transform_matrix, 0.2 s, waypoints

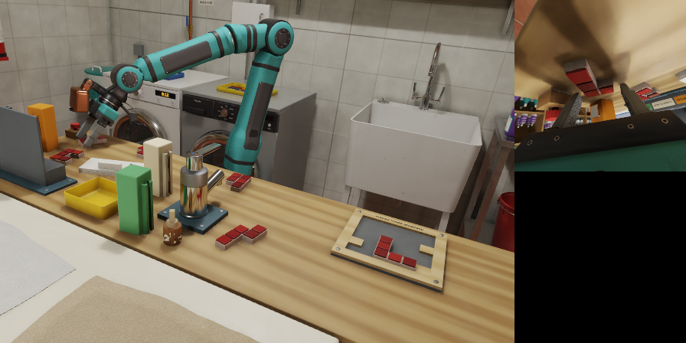R 431 -353 23, 49 -38 -79, 61 79 0, 70. Camera 1385 408 441, -89 -20 -40, -25 96 8
matrix: -0.621 0.613 0.488 0.431 0.480 0.790 -0.381 -0.353 -0.619 -0.002 -0.785 0.023; gripper: 0.070

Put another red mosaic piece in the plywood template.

matrix: -0.621 0.613 0.488 0.431 0.481 0.790 -0.381 -0.353 -0.619 -0.002 -0.785 0.024; gripper: 0.030
